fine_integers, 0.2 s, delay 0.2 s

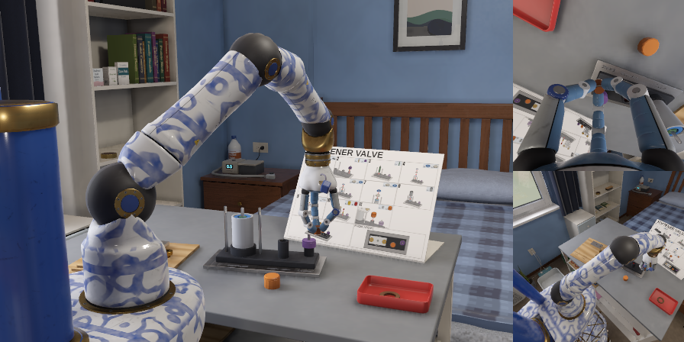R 571 -166 131, 0 0 -100, 0 100 0, 11, tips 0 -13 146, 13 6 146, -12 7 147. Base. Camera -643 -573 510, 89 42 -19, 42 -91 -2
57106,-16571,13140,-13,31387,26,1119,0,-1273,14574,1261,631,14643,-1229,663,14725,0,0,0

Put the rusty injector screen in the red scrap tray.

53960,-28316,10272,-7,31397,-18,0,0,-814,14357,519,249,14247,-330,169,14291,0,3,1
